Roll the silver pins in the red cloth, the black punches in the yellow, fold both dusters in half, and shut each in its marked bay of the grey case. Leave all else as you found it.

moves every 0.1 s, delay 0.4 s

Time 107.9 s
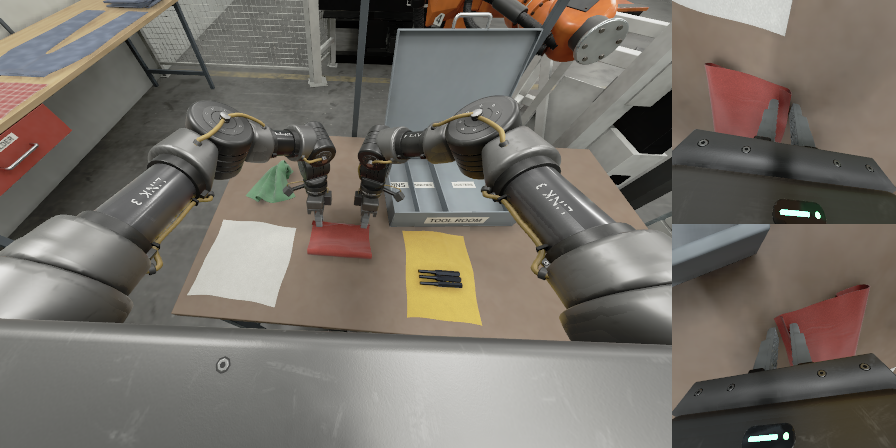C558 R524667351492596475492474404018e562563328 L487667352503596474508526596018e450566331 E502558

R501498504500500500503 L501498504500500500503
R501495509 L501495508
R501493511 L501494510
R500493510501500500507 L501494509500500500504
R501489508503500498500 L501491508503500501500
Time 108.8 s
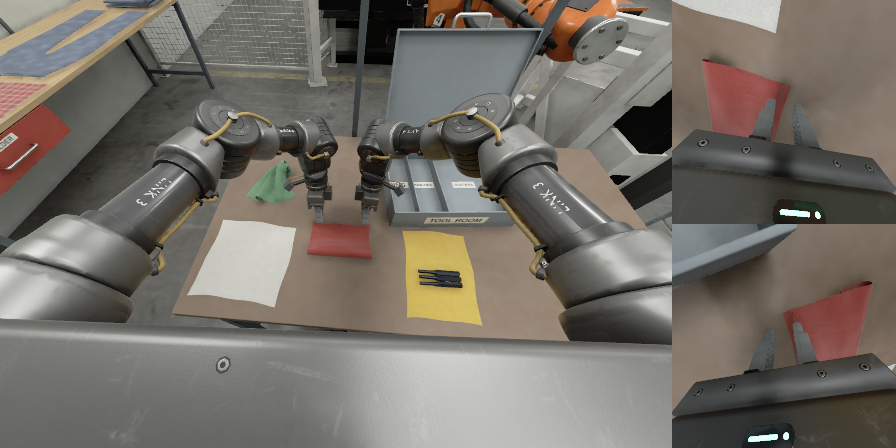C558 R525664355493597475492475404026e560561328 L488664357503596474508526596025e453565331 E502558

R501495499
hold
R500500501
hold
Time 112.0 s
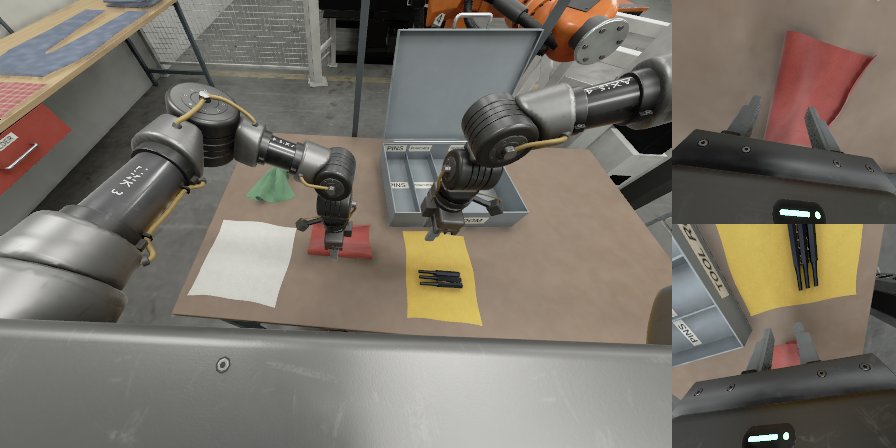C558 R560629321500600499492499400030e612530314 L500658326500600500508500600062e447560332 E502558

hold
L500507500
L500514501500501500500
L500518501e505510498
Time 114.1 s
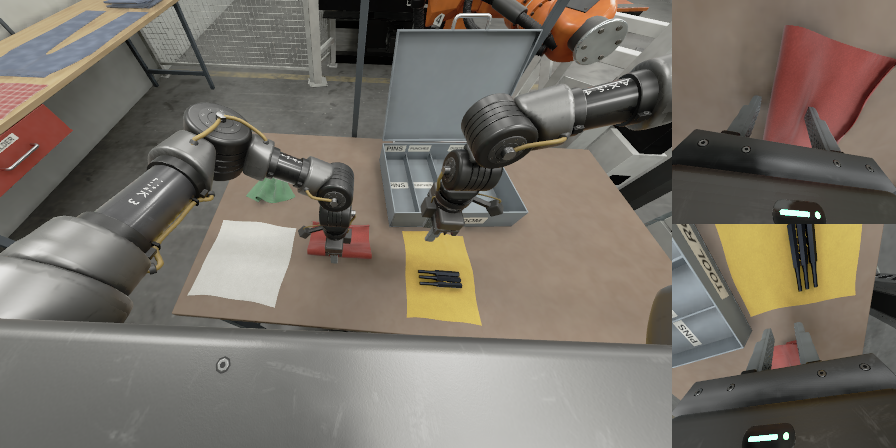C558 R560629321500600499492499400030e612530314 L500669327499600500508500600062e449567331 E502558

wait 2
L500500500500500500497
hold
L500500500500500500497
hold
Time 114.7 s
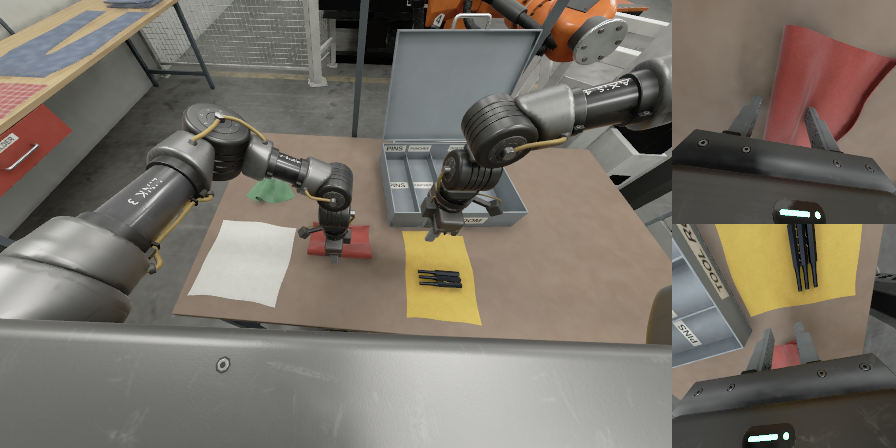C558 R560629321500600499492499400030e612530314 L500669327500600500508500600059e448567331 E502558

L500500500500500500497
hold
L500500500500500500497
hold
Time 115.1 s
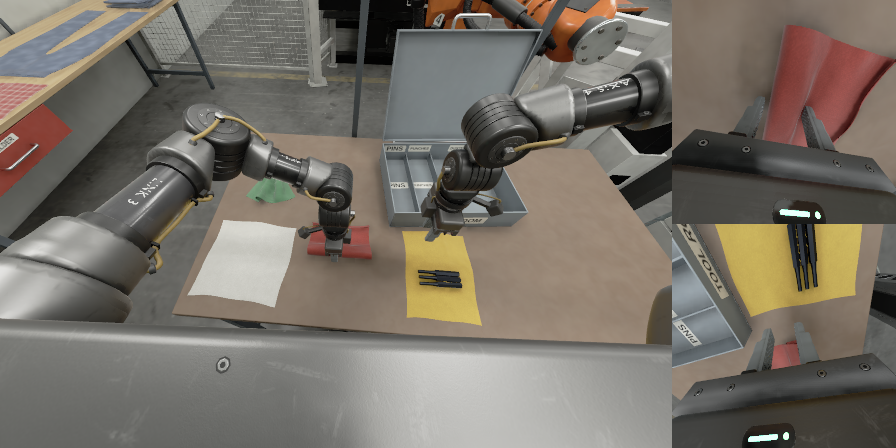C558 R560629321500600499492499400030e612530314 L500669327500600500508500600053e448567331 E502558

L500500500500499500497
hold
L500500500500500500497
hold
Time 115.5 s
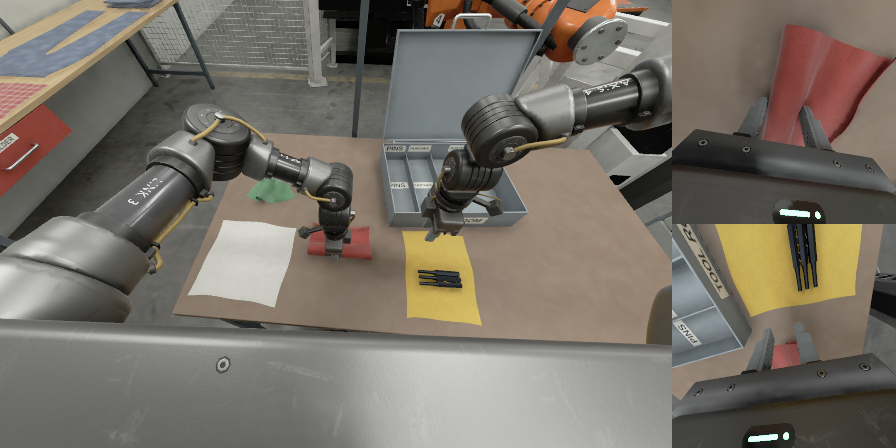C558 R560629321500600499492499400030e612530314 L500669327500600500508500600047e449567331 E502558

L500500500500500500497
hold
L499500500500500500497
hold
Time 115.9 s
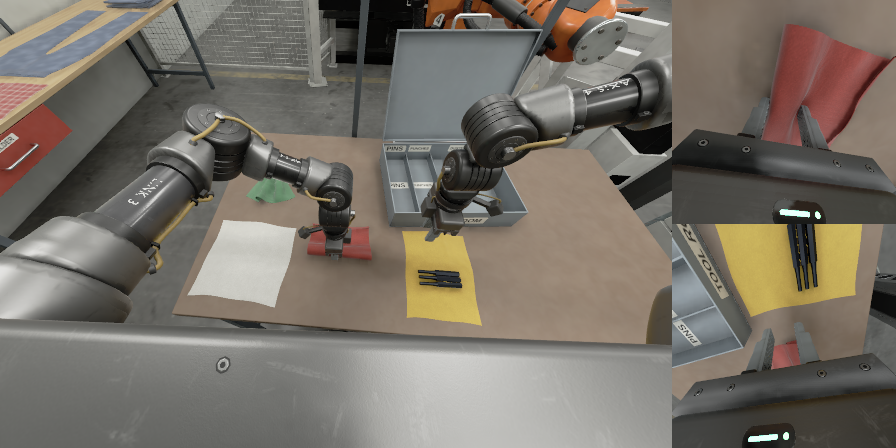C558 R560629321500600499492499400030e612530314 L500669327500600500508500600041e449568331 E502558

L500500499500500500497
hold
L500500499500500500497
hold
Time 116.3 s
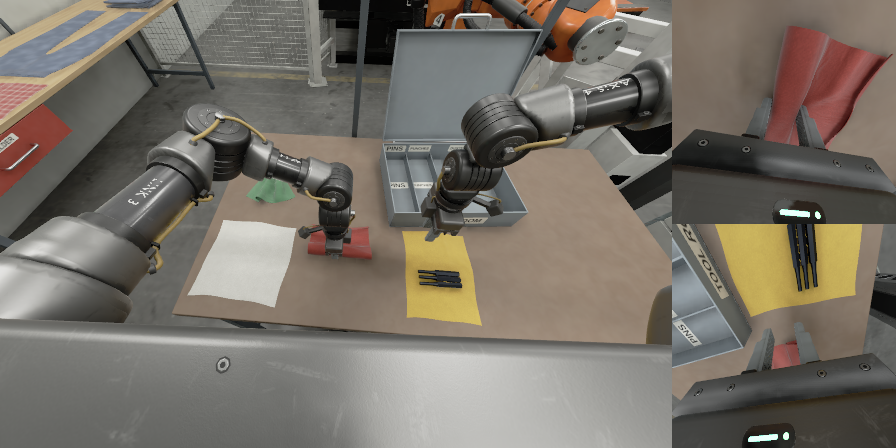C558 R560629321500600499492499400030e612530314 L500669327500600500508500600035e448568331 E502558

L500499500
L500495501
L500492501
L500490502
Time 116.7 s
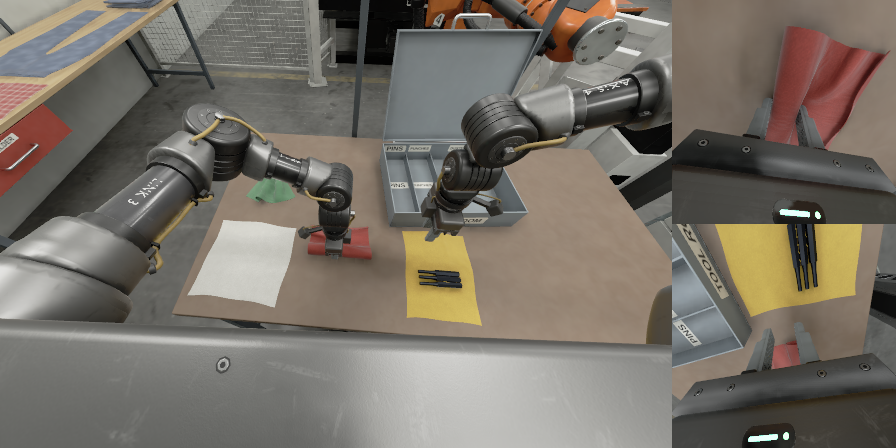C558 R560629321500600499492499400030e612530314 L500669327500600500508500600034e448568331 E502558

L500490502500501500500
L500489502500501500497
L500487503
L501481506
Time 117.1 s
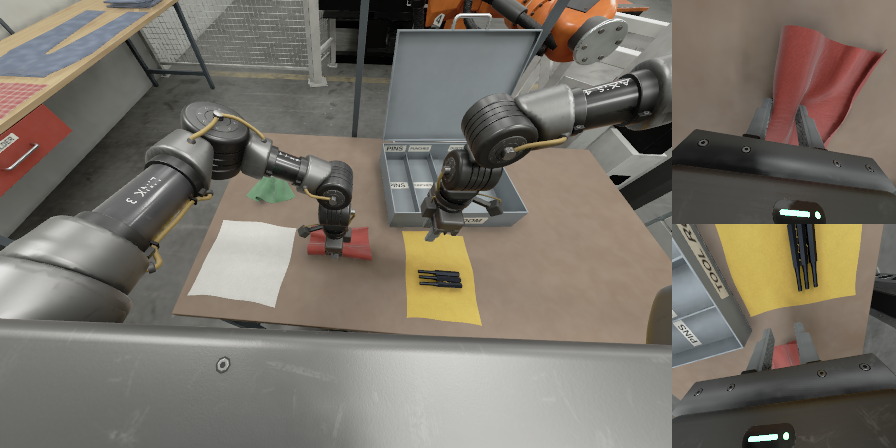C558 R560629321500600499492499400030e612530314 L500667327500600500508500600034e448566331 E502558

L501477509
L501475510
L501476510
L501478513e502480502
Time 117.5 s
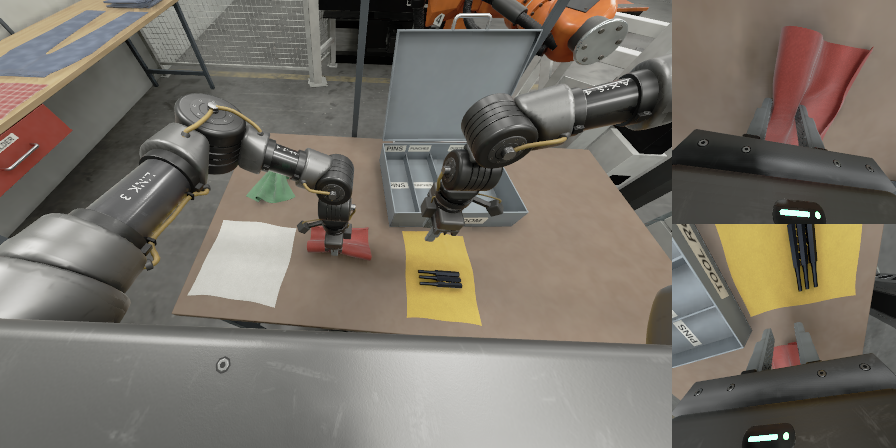C558 R560629321500600499492499400030e612530314 L500662328500600500509500600034e447562332 E502558

L501481516
L502489519
L502496522
L501503522
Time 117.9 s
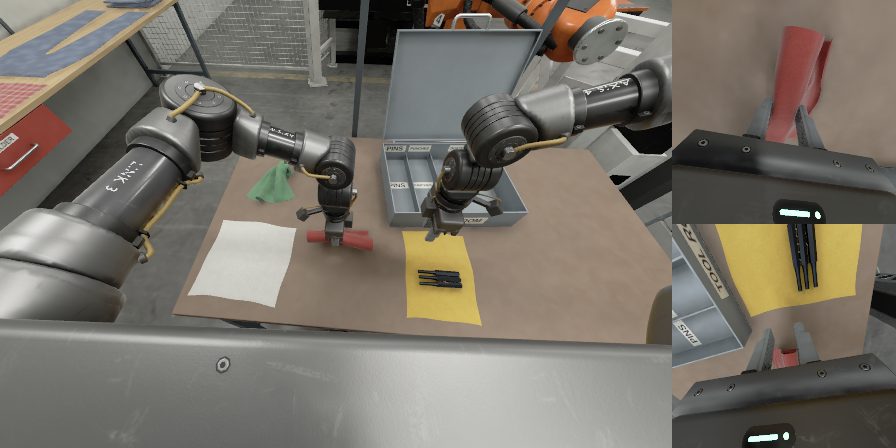C558 R560629321500600499492499400030e612530314 L501652333500600500509500600034e447554333 E502558

L501507521
L501509519
L502510517501500500500
L502511514
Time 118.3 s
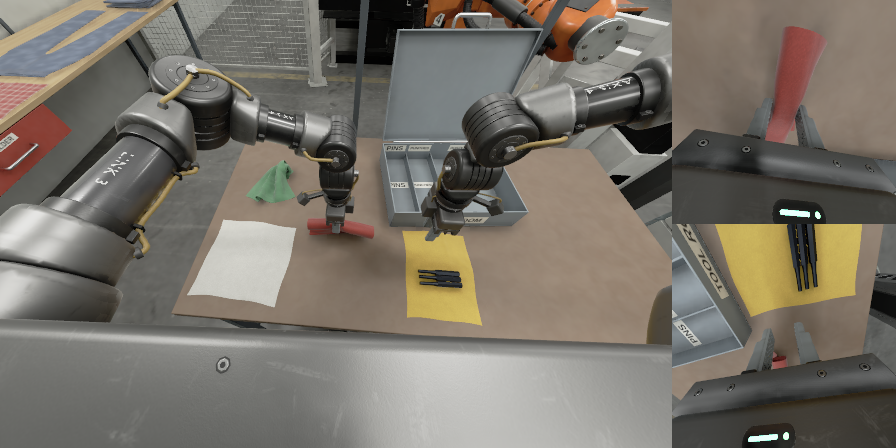C558 R560629321500600499492499400030e612530314 L502648341500600500509500600034e448552333 E502558

L501513513
L501513512
L501513512
L501513512
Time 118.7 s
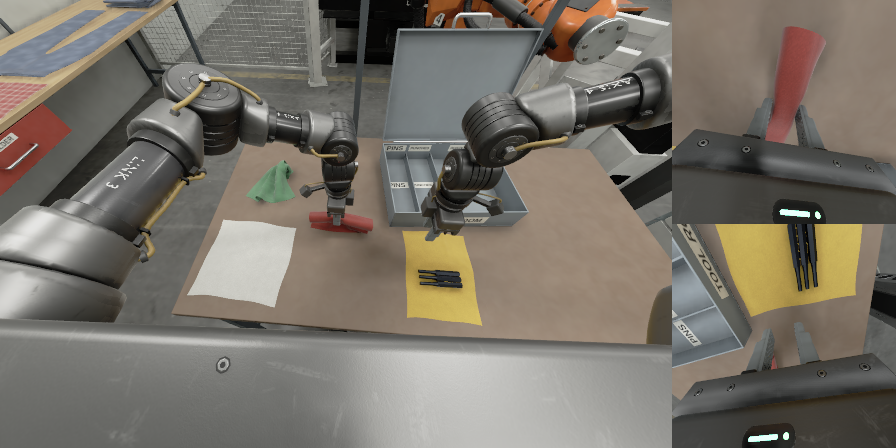C558 R560629321500600499492499400030e612530314 L502653349500600500509500600034e452555332 E502558

L501513511
L501513511
L500512511
L500507506
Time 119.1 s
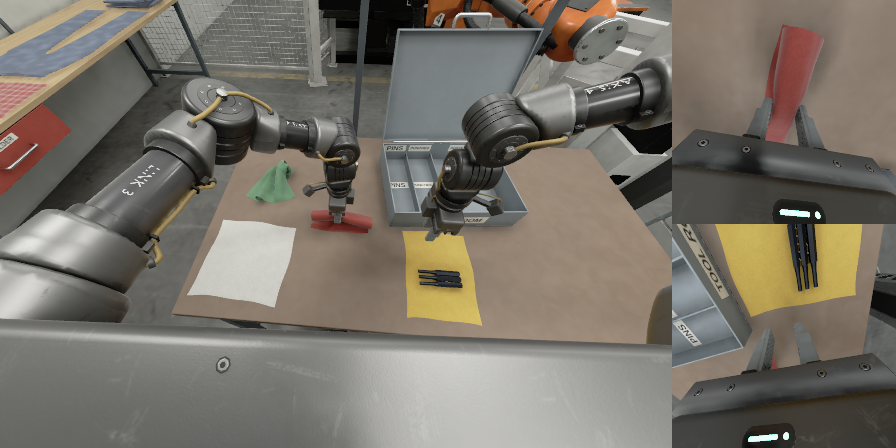C558 R560629321500600499492499400030e612530314 L503659354500600500509500600034e455560331 E502558

hold
hold
hold
hold
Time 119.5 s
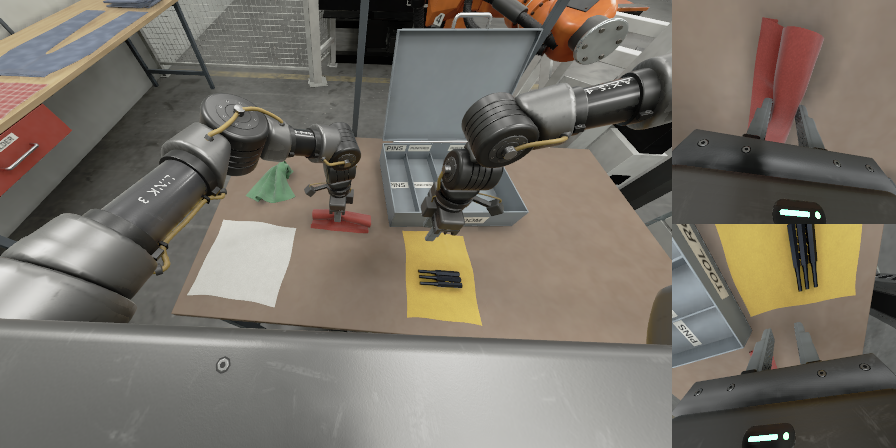C558 R560629321500600499492499400030e612530314 L503665359500600500509500600034e459564329 E502558

hold
L500500501
L500501502
L500502503
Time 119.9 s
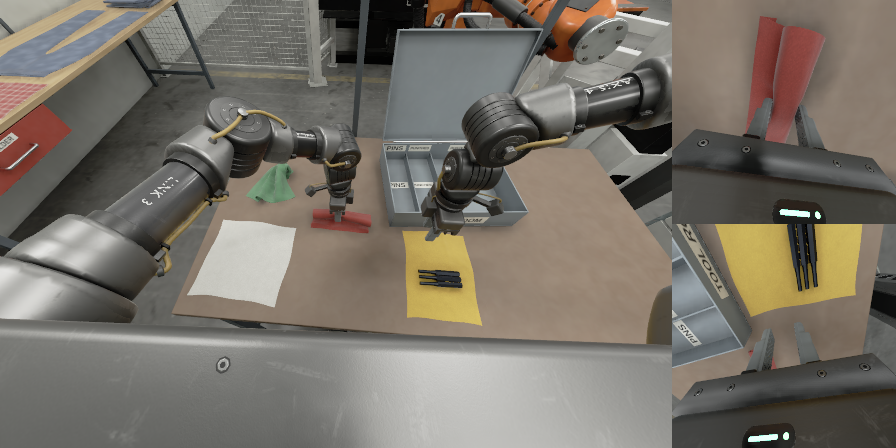C558 R560629321500600499492499400030e612530314 L503665359500600500509500600034e459564329 E502558

L500503503
L500503503
L501502503
L501502502
L500502501
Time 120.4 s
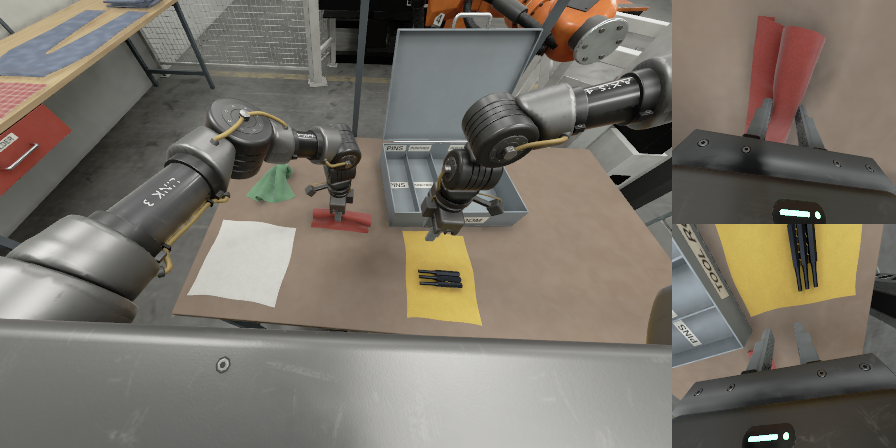C558 R560629321500600499492499400030e612530314 L503665360500600500508500600034e460565329 E502558

L500502500
L500502500
L500503500
L499499500
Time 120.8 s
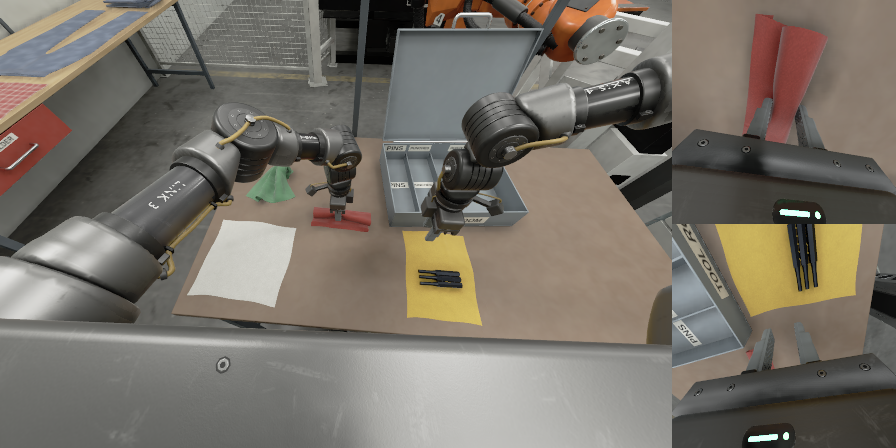C558 R560629321500600499492499400030e612530314 L503667361500600500509500600034e461566328 E502558

hold
hold
hold
hold
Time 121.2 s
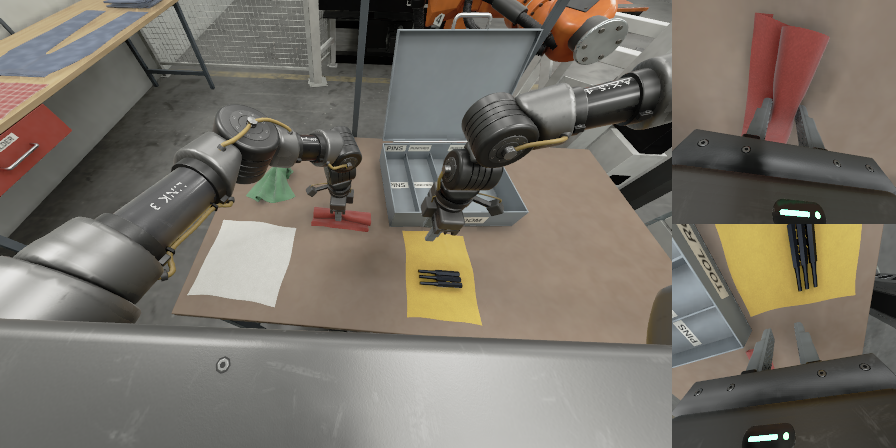C558 R560629321500600499492499400030e612530314 L503667362500600501509499600034e461567329 E502558

hold
hold
hold
L500500499499499500514
